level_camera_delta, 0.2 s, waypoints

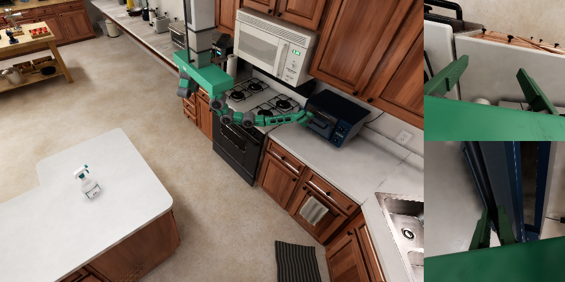R 795 1199 1373, 65 60 48, 48 -80 36, 16. L -32 1281 2175, 0 100 0, -54 0 84, 104. Base. Camera 1394, 0 72 69, 100 0 0

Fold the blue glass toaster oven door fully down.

R440590460502500499492 L500501500 B500500500
